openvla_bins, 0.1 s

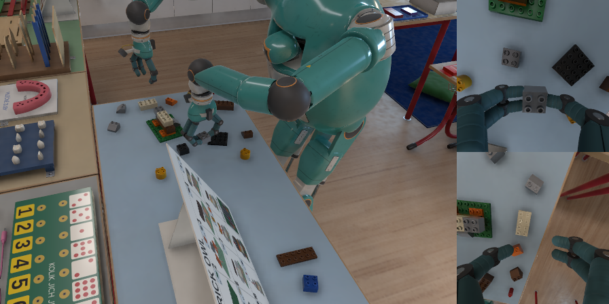R -292 -263 1369, -3 76 65, -62 -52 58, 56, tips 0 -37 135, 12 36 136, -12 36 136. L -77 -36 1176, -2 75 66, 81 -38 46, 26, tips 0 24 129, 12 -19 130, -12 -19 130. Base. Camera 804, 3 -76 -65

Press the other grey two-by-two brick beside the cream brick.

128 128 128 128 128 128 113 128 128 128 128 128 128 128 128 128 113 119 138 128 131 130 23 128 128 128 128 128 128 128 128 128 128 128 128
